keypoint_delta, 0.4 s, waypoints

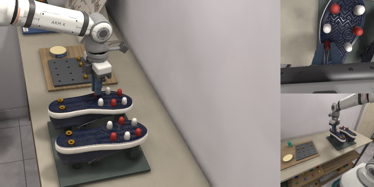R -74 723 968, 0 100 0, 50 0 -86, 14. Base. Camera 1663, 6 60 80, 100 -10 0

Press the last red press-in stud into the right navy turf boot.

R500500499493500514507500490 B500500500
